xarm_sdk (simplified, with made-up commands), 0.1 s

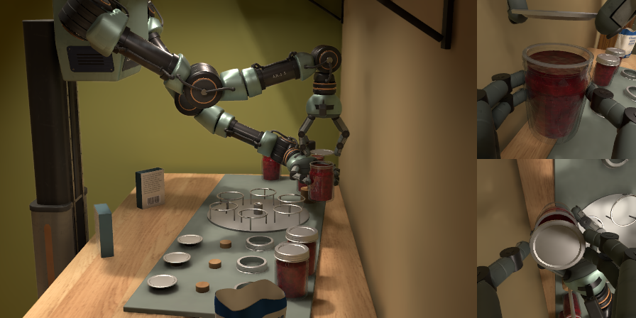R 634 -93 232, -1 0 -100, -100 4 1, 60, tips 0 -39 145, 12 38 147, -12 38 147. L 631 -94 153, 41 -91 -12, -91 -41 0, 61, tips 0 39 145, 12 -39 146, -12 -40 146. Base. Camera 541 -1708 587, -8 97 -23, 100 8 -1
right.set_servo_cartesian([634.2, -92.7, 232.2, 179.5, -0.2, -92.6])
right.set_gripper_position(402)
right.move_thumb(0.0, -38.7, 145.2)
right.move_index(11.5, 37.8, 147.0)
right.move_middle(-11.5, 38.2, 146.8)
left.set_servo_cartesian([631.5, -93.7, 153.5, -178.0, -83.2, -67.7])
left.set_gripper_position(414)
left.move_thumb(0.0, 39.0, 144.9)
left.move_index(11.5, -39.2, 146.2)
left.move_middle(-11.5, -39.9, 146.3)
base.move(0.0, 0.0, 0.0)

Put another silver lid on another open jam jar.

right.set_servo_cartesian([633.7, -94.1, 224.0, 180.1, -0.2, -92.6])
right.set_gripper_position(300)
right.move_thumb(0.0, -35.8, 145.5)
right.move_index(11.5, 34.7, 146.8)
right.move_middle(-11.5, 35.1, 146.6)
left.set_servo_cartesian([631.5, -93.8, 154.0, -177.8, -83.2, -67.9])
left.set_gripper_position(312)
left.move_thumb(0.0, 3.3, 133.9)
left.move_index(11.5, -9.0, 139.2)
left.move_middle(-11.5, -9.1, 139.3)
base.move(0.0, -0.1, 0.0)
